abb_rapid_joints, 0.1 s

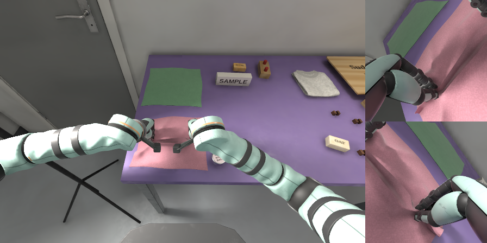R joints 40 21 -44 117 49 -119 93, 448 -36 13, 0 0 -100, 99 13 0, 0, tips 12 32 105, 18 42 105, 3 43 106. L joints 54 50 -62 124 57 -97 102, 451 112 13, 0 0 -100, -99 15 0, 0, tips 13 -32 105, 19 -41 105, 7 -41 105. Torso joints 222. Base. Head 0 45. Camera 149 1 516, 59 0 -81, 0 -100 0
T_ROB_R: MoveAbsJ [39.8,21.0,-44.4,116.5,49.4,-119.4,93.2], vmax, fine, tool0;
T_ROB_R: g_MoveTo 0.0;
T_ROB_R: Set_thumb [12.0,32.0,105.0];
T_ROB_R: Set_index [18.1,41.8,105.4];
T_ROB_R: Set_middle [2.9,42.6,105.6];
T_ROB_L: MoveAbsJ [53.8,49.7,-61.5,123.9,56.5,-97.0,102.2], vmax, fine, tool0;
T_ROB_L: g_MoveTo 0.0;
T_ROB_L: Set_thumb [13.2,-32.1,105.0];
T_ROB_L: Set_index [18.6,-41.2,105.2];
T_ROB_L: Set_middle [6.7,-40.8,105.4];
Set_torso [222.1];
Set_base [0.0,0.0,0.0];
Set_head [0.0,45.0];

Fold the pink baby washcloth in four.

T_ROB_R: MoveAbsJ [39.9,20.8,-43.9,116.6,49.9,-120.0,93.3], vmax, fine, tool0;
T_ROB_R: Set_thumb [16.2,61.5,90.3];
T_ROB_R: Set_index [15.4,23.3,95.6];
T_ROB_R: Set_middle [4.4,32.5,100.0];
T_ROB_L: MoveAbsJ [54.1,49.9,-61.3,124.0,57.2,-97.4,102.2], vmax, fine, tool0;
T_ROB_L: Set_thumb [16.5,-61.3,90.6];
T_ROB_L: Set_index [14.9,-21.0,94.3];
T_ROB_L: Set_middle [3.8,-31.8,100.1];
Set_base [-0.1,0.2,0.0];
Set_head [0.1,45.0];
